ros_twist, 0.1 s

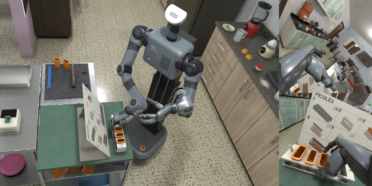R 544 68 981, 18 20 -96, 72 -69 -1, 37, tips 17 7 124, 26 76 125, 6 45 63, -14 43 56. L 556 218 1363, 34 -93 -16, -92 -36 14, 96, tips 17 13 122, 29 -106 123, 6 -107 125, -18 -107 121. Base. Camera 1258 572 2351, -58 -33 -75, -65 74 17

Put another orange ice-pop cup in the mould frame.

right_twist: {linear: {x: 0.002, y: 0.002, z: 0.016}, angular: {x: 0.00, y: 0.00, z: 0.00}}
right_gripper: {position: 0.053}
right_thumb: {thumb_x: 0.000, thumb_y: -0.049, thumb_z: 0.000}
right_index: {index_x: 0.010, index_y: 0.055, index_z: 0.000}
right_middle: {middle_x: 0.000, middle_y: 0.010, middle_z: 0.020}
right_ring: {ring_x: 0.000, ring_y: -0.020, ring_z: 0.020}
left_twist: {linear: {x: 0.000, y: 0.000, z: 0.000}, angular: {x: 0.00, y: 0.00, z: 0.00}}
left_gripper: {position: 0.096}
left_thumb: {thumb_x: 0.000, thumb_y: 0.000, thumb_z: 0.000}
left_index: {index_x: 0.000, index_y: 0.000, index_z: 0.000}
left_middle: {middle_x: 0.000, middle_y: 0.000, middle_z: 0.000}
left_ring: {ring_x: 0.000, ring_y: 0.000, ring_z: 0.000}
cmd_vel: {linear: {x: 0.000, y: 0.000}, angular: {z: 0.00}}
